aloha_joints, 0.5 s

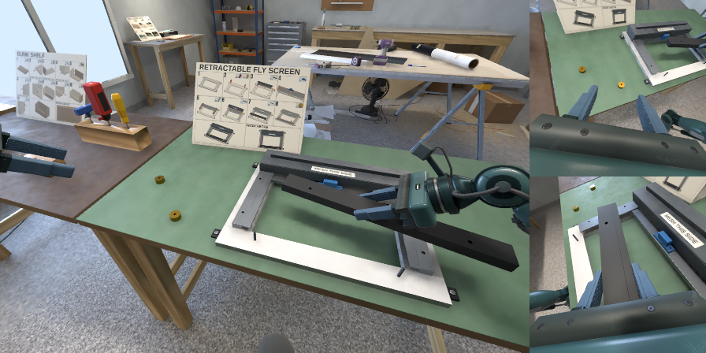R joints 36 65 -36 114 -81 53 -32, 468 -192 103, 36 72 -60, 89 -45 -1, 46. L joints 93 97 -78 111 -59 60 -34, 433 373 226, 55 -54 -64, -70 -71 0, 64. Torso joints 367. Base. Head 2 38. Camera 116 3 449, 79 3 -61, 4 -100 0
[1.615, 1.692, -1.360, 1.935, -1.023, 1.053, -0.595, 0.58, 0.631, 1.136, -0.626, 1.991, -1.415, 0.929, -0.561, 0.41, 0.367, 0.000, 0.000, 0.000, 0.040, 0.658]

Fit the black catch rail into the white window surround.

[1.615, 1.693, -1.361, 1.937, -1.022, 1.052, -0.596, 0.58, 0.719, 0.888, -0.754, 1.935, -1.509, 1.018, -0.626, 0.32, 0.368, 0.000, 0.000, 0.000, 0.040, 0.658]
